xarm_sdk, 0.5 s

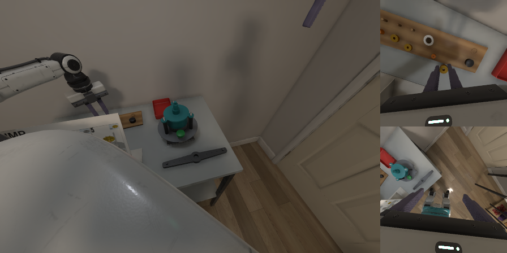R 439 -31 1335, 0 0 -100, 0 -100 0, 128. L 260 638 932, 0 0 -100, 98 -18 0, 26. Base. Head 35 48. Camera 134 45 1364, 55 38 -74, 57 -82 0
right.set_servo_cartesian([439.0, -30.8, 1335.1, 180.0, 0.0, 0.0])
right.set_gripper_position(850)
left.set_servo_cartesian([259.8, 637.6, 931.6, 179.9, -0.2, 79.7])
left.set_gripper_position(172)
base.move(0.0, 0.0, 0.0)
head.move(34.9, 48.0)

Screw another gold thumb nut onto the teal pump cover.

right.set_servo_cartesian([439.1, -30.8, 1335.1, 180.0, 0.0, 0.0])
left.set_servo_cartesian([349.4, 544.9, 981.8, 179.8, 0.0, 99.6])
left.set_gripper_position(93)
